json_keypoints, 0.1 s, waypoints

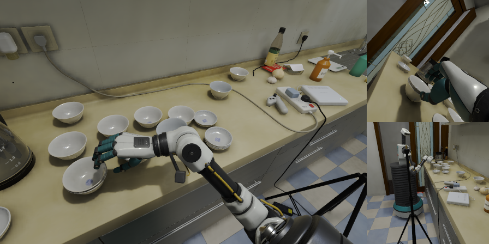R 439 -89 964, 37 61 -69, 28 64 72, 40, tips 15 19 125, 21 74 126, 4 74 125, -12 75 121, -27 77 109. Base. Head -38 37. Camera 104 -57 1384, 57 -49 -66, -61 -79 5
{"arm": {"points": [394.4, -162.8, 1047.6, 430.8, -108.4, 942.6, 447.6, -69.7, 985.9], "thumb": [14.8, 19.0, 124.5], "index": [21.1, 74.4, 125.5], "middle": [4.1, 74.3, 125.1], "ring": [-12.3, 74.8, 121.3], "little": [-27.3, 77.0, 109.5]}, "base": [0.0, 0.0, 0.000], "head": [-0.661, 0.644]}

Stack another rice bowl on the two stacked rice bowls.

{"arm": {"points": [437.6, -182.6, 1089.5, 467.3, -132.8, 980.1, 488.5, -92.7, 1021.3], "thumb": [14.7, 19.1, 124.6], "index": [21.2, 75.1, 125.9], "middle": [4.1, 74.4, 125.8], "ring": [-12.2, 75.4, 121.2], "little": [-27.9, 77.0, 109.1]}, "head": [-0.650, 0.645]}
